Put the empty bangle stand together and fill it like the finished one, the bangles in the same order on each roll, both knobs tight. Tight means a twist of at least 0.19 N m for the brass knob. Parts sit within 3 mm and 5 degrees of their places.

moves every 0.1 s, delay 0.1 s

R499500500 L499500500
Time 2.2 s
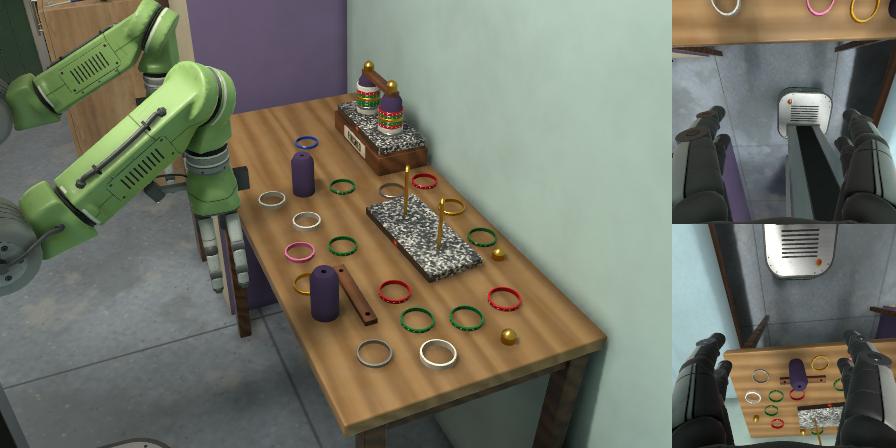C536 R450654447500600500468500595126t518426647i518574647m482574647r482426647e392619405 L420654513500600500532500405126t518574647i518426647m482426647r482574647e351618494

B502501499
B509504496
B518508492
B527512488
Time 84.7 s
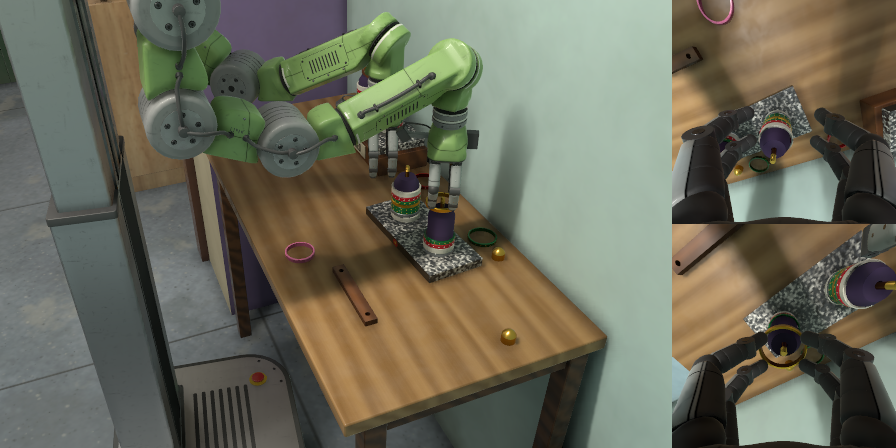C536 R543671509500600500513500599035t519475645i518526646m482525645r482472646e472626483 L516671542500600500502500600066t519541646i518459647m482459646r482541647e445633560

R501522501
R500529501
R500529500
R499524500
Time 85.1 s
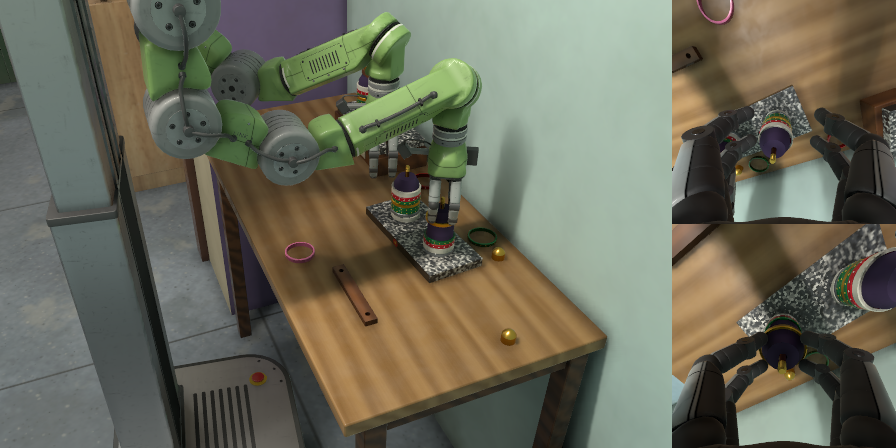C536 R543681509499600500513500599035t519475645i518526646m482525645r482472646e472630483 L516671542500600500502500600066t519541646i518459647m482459646r482541647e445633560

R499517500
R499509500
hold
hold
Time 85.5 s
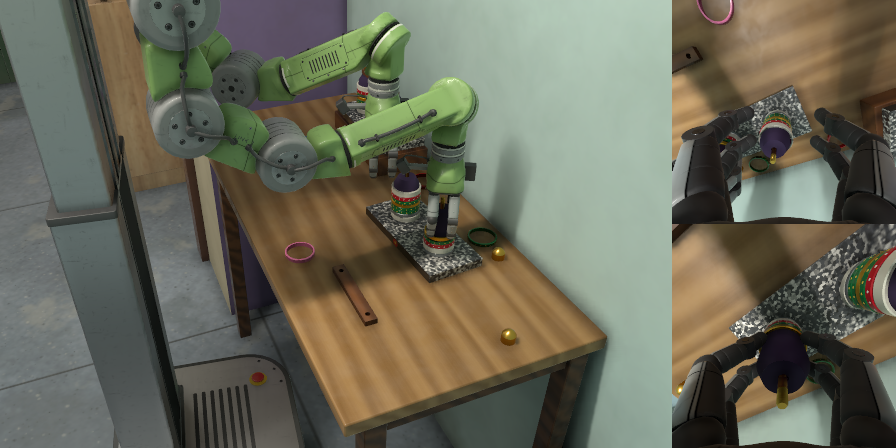C536 R543687509500600500513500599035t519475645i518526646m482525645r482472646e472633482 L516671542500600500502500600066t519541646i518459647m482459646r482541647e445633560

hold
Rt500508497i500484495m500486495r500517495 L504495512500496500500r500501500
R499498500t500499500i500496499m500497499r500505499e501501500 L510491526500493500500e506487507
R500497501t499488501i500510501m500511501r500492501 L515493537500490500500
R499494501t499484502i500515501m500516501r500487501 L517498543500488500500
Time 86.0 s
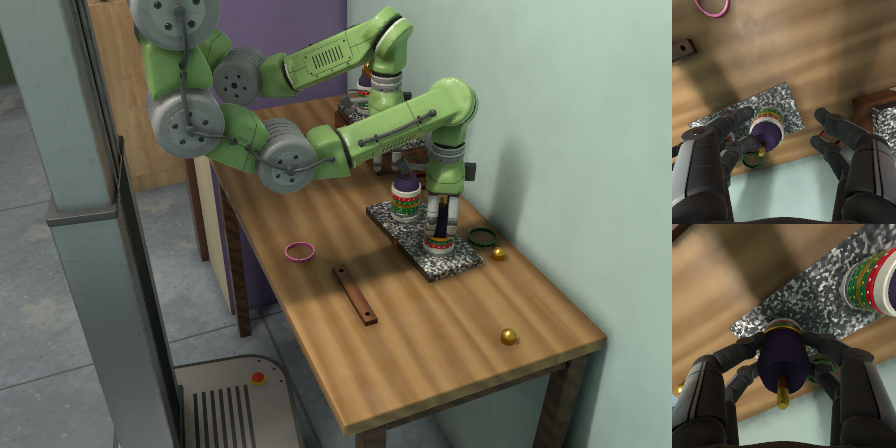C536 R543687509500600500513500599036t519475645i518526646m482525645r482472646e471633482 L518669548500600500496500600066t519541646i518459647m482459646r482541647e447631561

R499482500t499485501i500516501m500517501r500485501 L518502545500487500500
R500468500t500493500i500509500m500509500r500491500 L517504542500488500500
R504458501t500499500i500503500r500497500 L514505535501490500500
R511458503 L510503526501493499500
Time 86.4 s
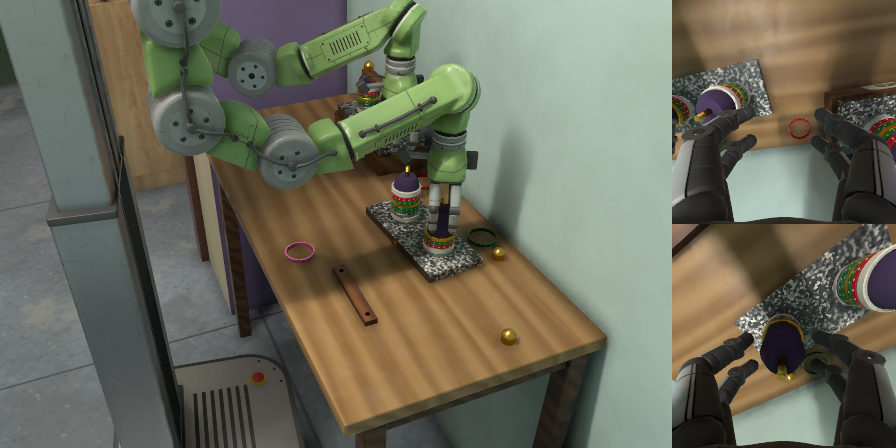C536 R544679510500600500513500599067t518458646i518541647m482541646r482459647e472631483 L526670567499600499478501598066t519541646i518459647m482459646r482541647e453630567

R527476506 L505501513
R540496509500501501500e539481512
R539506509 L499500500501499500500
R530506507500501499500
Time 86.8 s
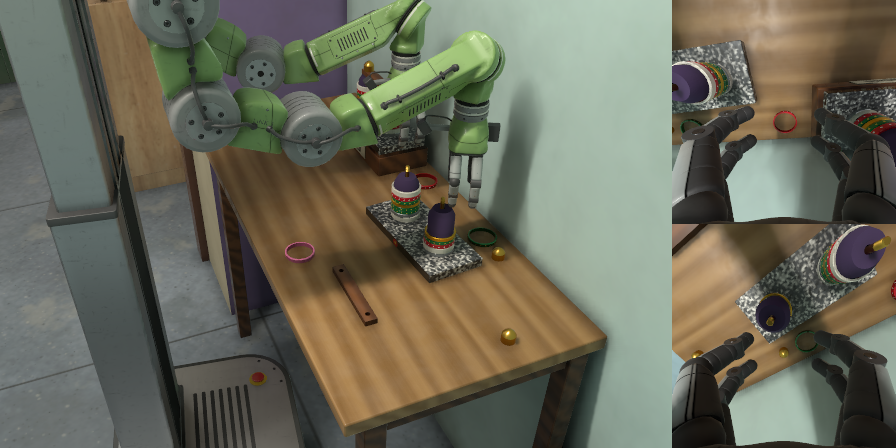C536 R554669512499600500514500599066t518459647i518541647m482541646r482458647e484622487 L529670574500600500472500596066t519541646i518459647m482459646r482541647e455630569

R515503504 L498499499500500500500
hold
hold
R498499500
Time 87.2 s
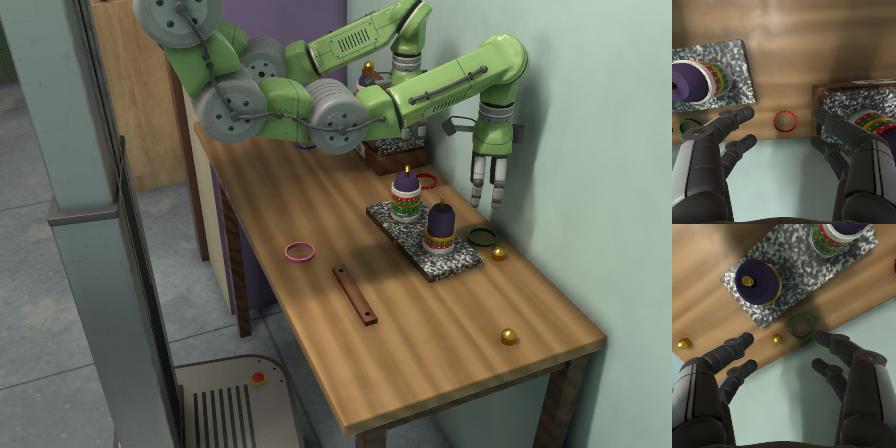C536 R563671514499600500515501599066t518459647i518541647m482542646r482459647e491619489 L529671574500600500471500596066t519541646i518459647m482459646r482541647e455630569

hold
B505493493
B514480481
B522467470
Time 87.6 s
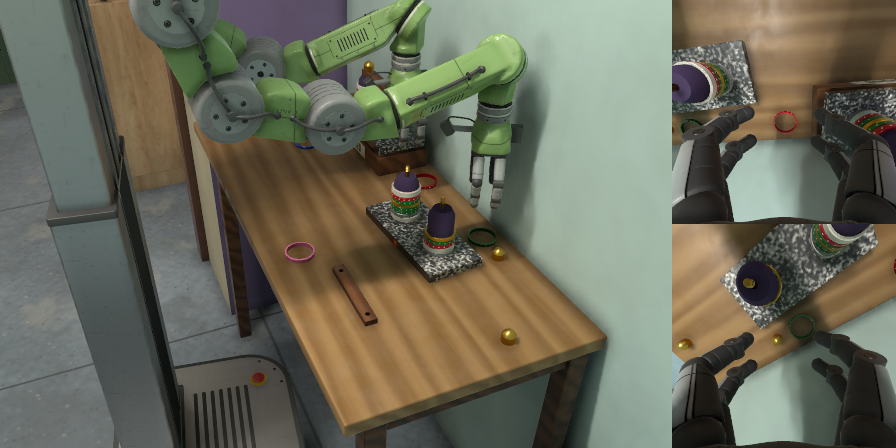C536 R563670513500600499516501599066t518459647i518541647m482542646r482459647e492620487 L530670573500600500472500596066t519541646i518459647m482459646r482541647e456630568

B526460463
B526460463
B523466469
L495498504 B515478479
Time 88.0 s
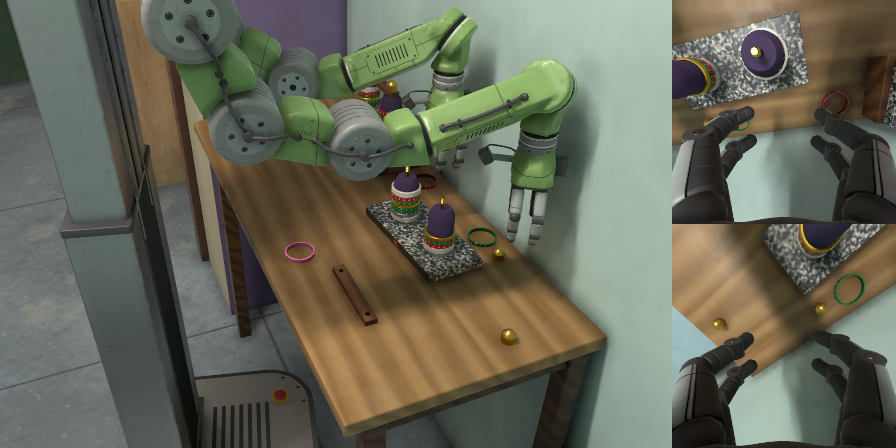C536 R577671482499600500526500597066t518459647i518541647m482542646r482459647e502619465 L550671545499600500482500598066t519541646i518459647m482459646r482541647e476630549

B505492491
hold
hold
hold
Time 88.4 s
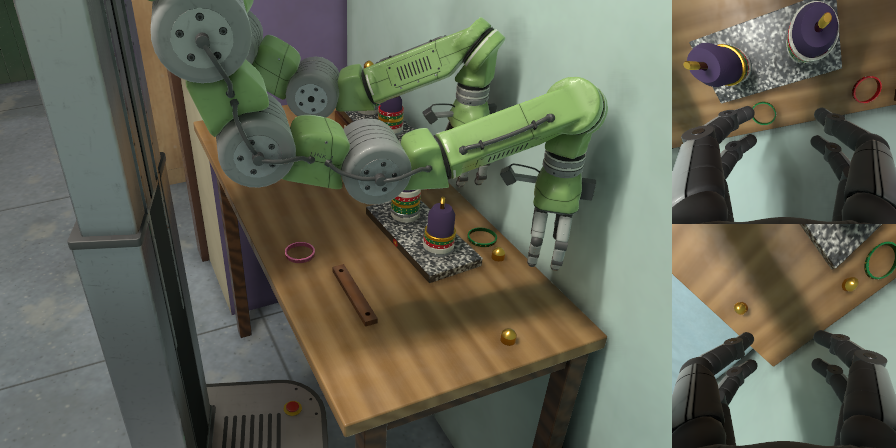C536 R580671472500600500529500596066t518459647i518541647m482542646r482459647e504620458 L555671535500600500486500599066t519541646i518459647m482459646r482541647e481630542

hold
hold
hold
hold
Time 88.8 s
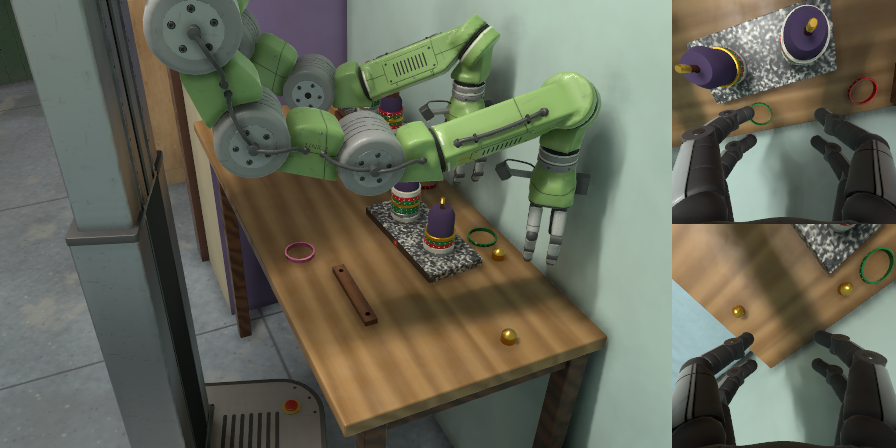C536 R580671473500600500529500596066t518459647i518541647m482542646r482459647e505619458 L555671536500600500486500599066t519541646i518459647m482459646r482541647e482630542

hold
hold
R495506516500496500500e502508506 L495502515500504500500
R493514530500492500500e500511513 L493505527500508500500
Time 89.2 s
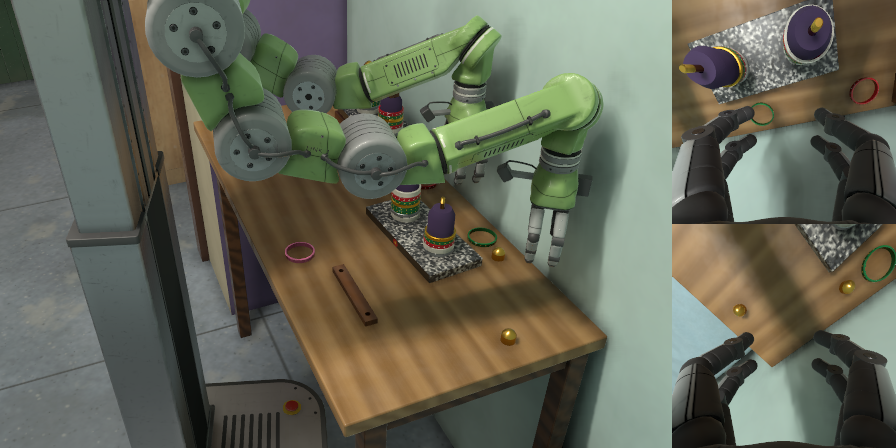C536 R580670472500600500529500596066t518459647i518541647m482542646r482459647e505620457 L555671536500600500486500599066t519541646i518459647m482459646r482541647e481630542

R491518540500489500500e497508517 L491507537500510500500
R489519546500487499500e497505519 L489507543500511500500
R486522549500486500500e496504520 L486509546500512500500
R486521549501487500500e498502521 L486508546500513499500
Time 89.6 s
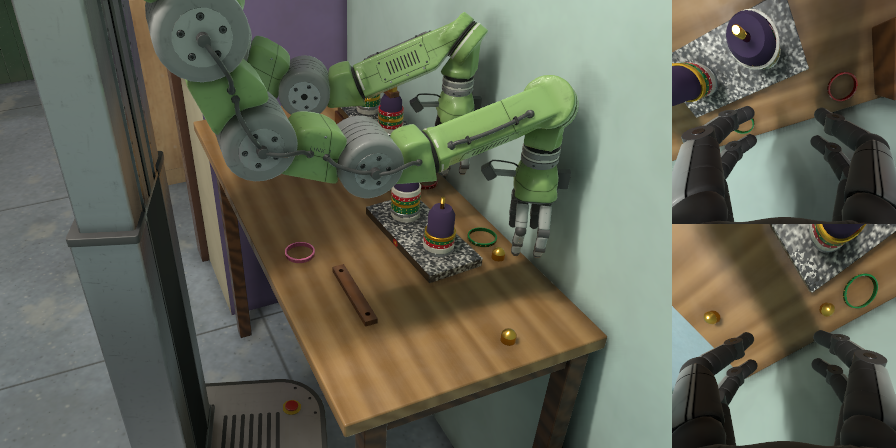C536 R576678489500600500514501599066t518459647i518541647m482542646r482459647e503624465 L551674551500600500500500600066t519541646i518459647m482459646r482541647e477632547

R488520548501487499500 L487508545500513500500
R488522547501487499500 L488509544501512500500
R488522547501487499500 L489516538501512500500
R489522544501487500500 L491525530501512500500
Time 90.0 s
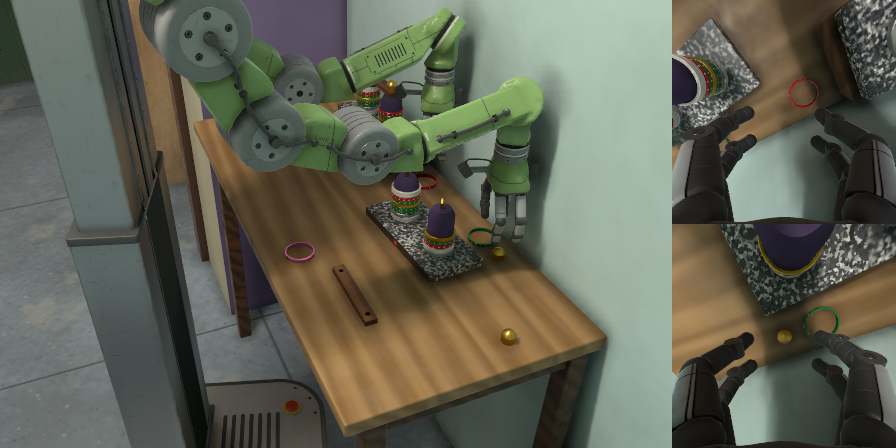C536 R570688511500600500493500600066t518459647i518541647m482542646r482459647e502624474 L546678571500600499520501598066t519541646i518459647m482459646r482541647e473633553

R492524530501489500500 L495535517501512500500
R496524515501492499500 L498541505501512500500
R499515504501495499500 L501537500500510500500
R501505500 L503527499500508500500
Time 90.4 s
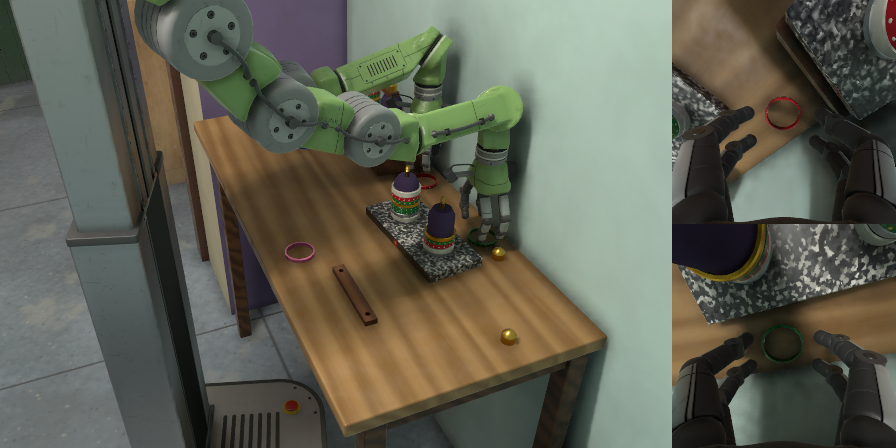C536 R566699525500600500477500597066t518459647i518541647m482542646r482459647e504622482 L542692580500600500537500593066t519541646i518459647m482459646r482540647e470638554

L503515499r500503499
Lr500504499
Lr500505499
hold
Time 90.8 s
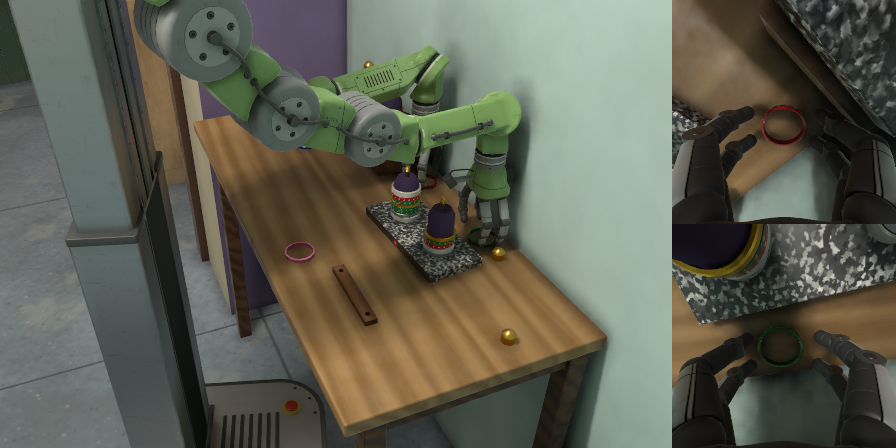C536 R567700525501600500475500597066t518459647i518541647m482542646r482459647e504622482 L542700580501600500543499590066t519541646i518459647m482459646r482539647e469640554

Lr500506499
Lr500506499
R501499499 Lr500506499
R502500498 Lr500507499
R501500498
hold
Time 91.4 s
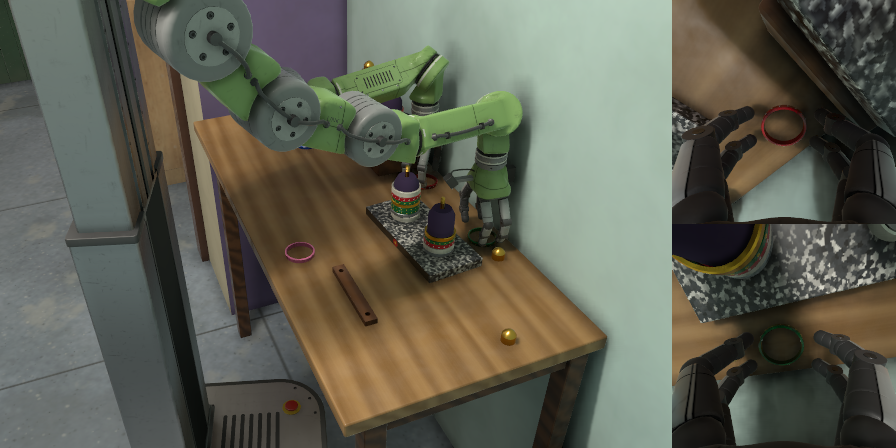C536 R567700524501600500475500597066t518459647i518541647m482542646r482459647e504622482 L542700580502600500543499590066t519541646i518459647m482459646r482540646e468640554

hold
R500500500 Lr500507499
R500502500t500505500i500496500m500495500r500504500 L505501500t499495501i500504500m500505501r500497500
R501508499t500510500i500490500m500490500r500510500 L509506499t499490500i500510499m500510500r500490500
R502511498t500512500i500488500m500488500r500512500 L510509498t500488500i500512499m500512500r500488500
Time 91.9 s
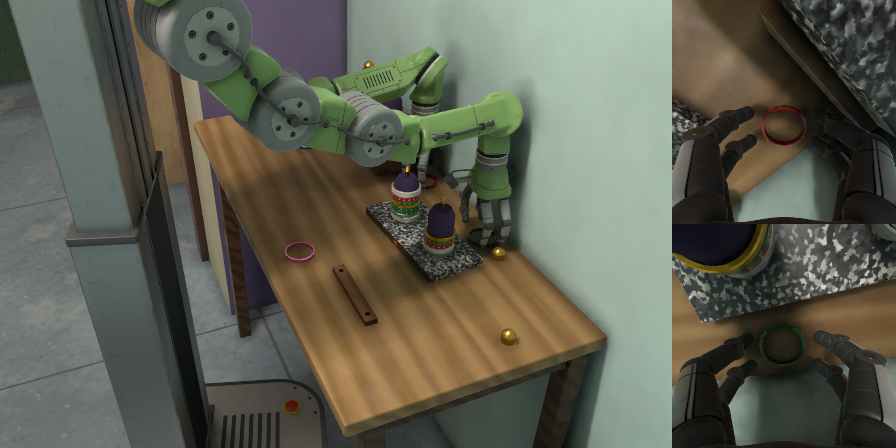C536 R567700524501600500475500597065t518460647i518541647m482541646r482459647e504622482 L542700580502600501543499590065t519540646i518459647m482460646r482540646e468640554

R502507499t500512500i500488500m500488500r500512500 L509505499t500488500i500512500m500512500r500488500
Rt500510500i500488500m500488500r500512500 Lt500490500i500512500r500501500
Rt500504499i500493499m500493499r500507499 Lt500499499i500503499m500505499r500496499
Rt500510496i500485495m500484495r500515495 Lt500499499i500506498m500509498r500492498
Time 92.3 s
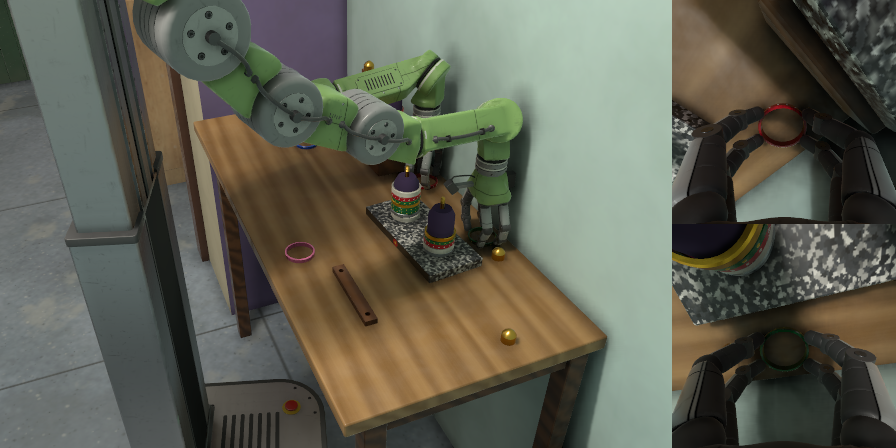C536 R567703524501600500475500597043t518471647i518530647m482531647r482469647e505621482 L543702580503600500542499591040t518526647i518470647m482468647r482528647e469641554

Ri500484495m500484495r500516495
Rt500505498i500493498m500492498r500508497
Rm500496499
Ri500495499m500495499r500507498
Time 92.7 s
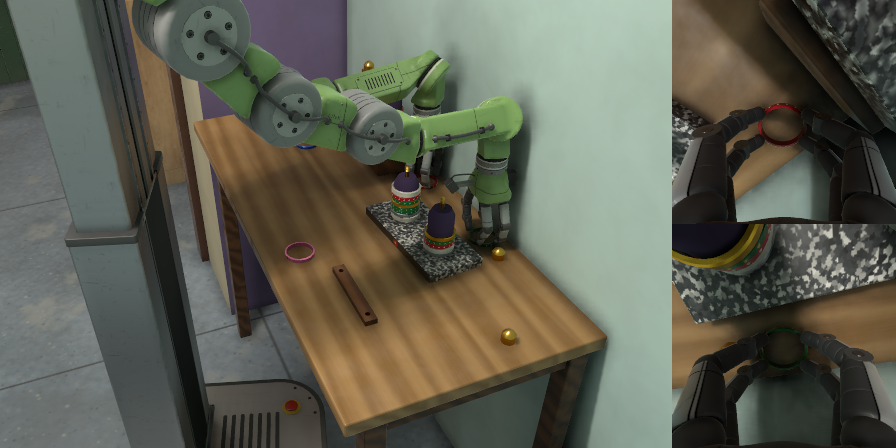C536 R568702524501600501475500597034t518476645i518526646m482527645r482472646e505621482 L543702580502600500542499591039t518526646i518471646m482469646r482526647e470640554

Rt500502499i500493498m500493498r500509498
Rt500503499i500492498m500492498r500510498
Rt500504499i500490497m500490497r500512497
Rt500505499i500489497m500489497r500513497
Rt500506499i500488497m500488497r500514497
Rt500507498i500486496m500487496r500516496
Rt500508498i500485495m500485496r500517495
R499499499t500509498i500484495m500484496r500519495 L505502498
R499485499t500510497i500482494m500482495r500520494 L504502497
R499469498t500511497i500481494r500521494 L502502497
R493458494m500482494 L500502496
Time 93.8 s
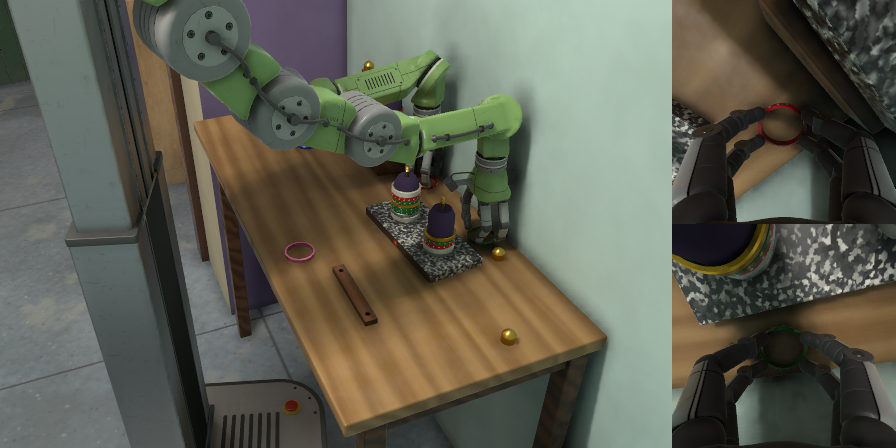C536 R567699524501600500475500597034t519476645i518526646m482526646r482472646e504622482 L543702579503600500541499591039t518526646i518471646m482470646r482526647e470641554

R486453491 L499501496
R480453488r500521493 L498501496t500496499i500508499m500510499r500490498
R476455486499500501500 L498502496t500495499i500508499m500509499r500489498
R473456485 Lt500495499i500509499m500511498r500488497
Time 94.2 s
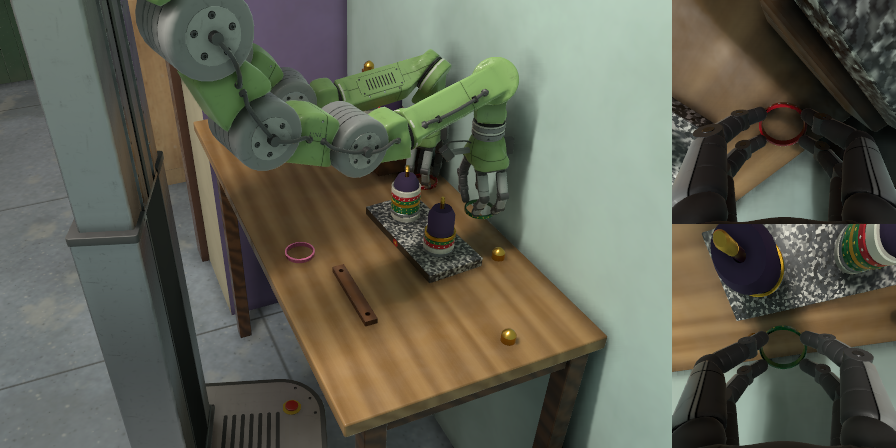C536 R562680520501600501475499597034t519476645i518526646m482526646r482472646e497624477 L543702579502600499543500590037t518526646i518473646m482471646r482527647e469640554

R471461483 Lt500496499i500510498m500512497r500486496
R465477480 Lt500495499i500511497m500513497r500484496
R464495480 L498503498i500512496m500514496r500483495
R477512487e480507487 Lt500494498i500514496m500516496r500482495
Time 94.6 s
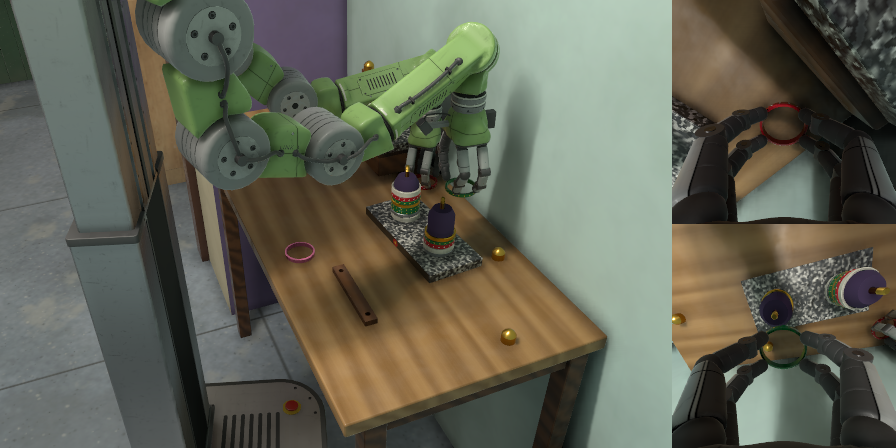C536 R549665513501600501475500597034t519476645i518526646m482526646r482472646e487624471 L543702579501600500544500590033t519523645i518474646m482472646r482527647e470640554

R490520494 Lt500493498i500515496m500517496r500480494
R498514498 Lt499492497i500516495m500518495r500479493
R500504500 Lt499491497i500518494m500520494r500477492
Lt499490497i500519494m500521494r500476492
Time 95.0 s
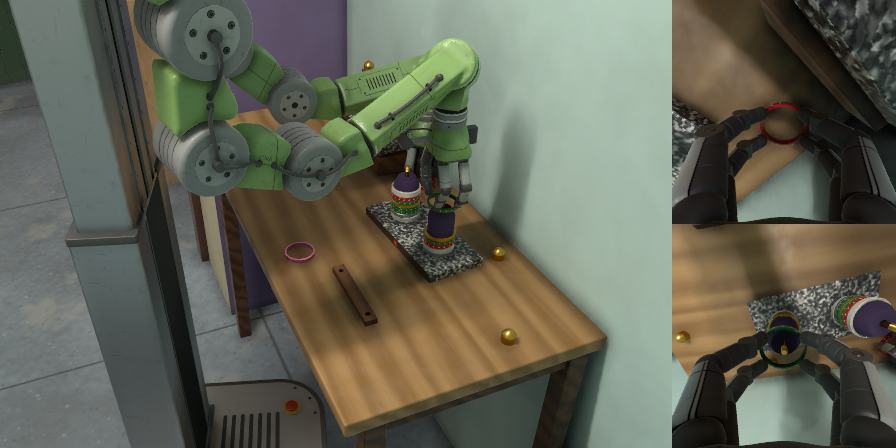C536 R543670509500600500475500597034t519476645i518526646m482526646r482472646e481627467 L543702579501600500544500590033t519523645i518474646m482472646r482527647e470640554

Lt499489496i500520493m500522493r500475491
Li500521493m500523492r500474491
hold
R499500500
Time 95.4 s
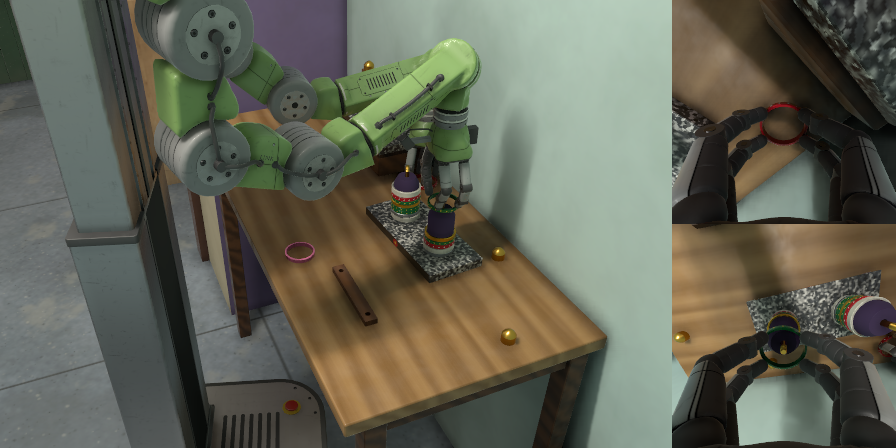C536 R543670509500600500475500597034t519476645i518526646m482526646r482472646e481627467 L543702579501600500544500590032t519522645i518474646m482472646r482527647e470640554

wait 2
R498509499
R498519499
R498526500
R499527500
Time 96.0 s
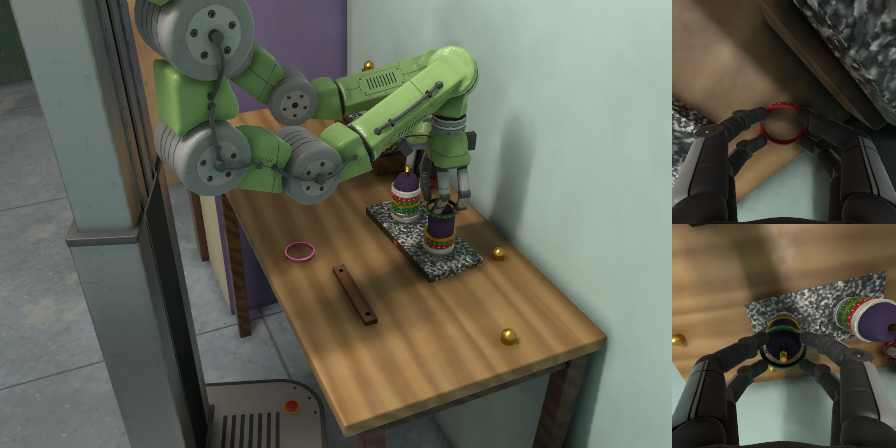C536 R543675509500600500475500597034t519476645i518526646m482526646r482472646e481629467 L543702579501600500544500590032t519522645i518474646m482472646r482527647e470640554

R499522500
R499515500
R499508500
hold
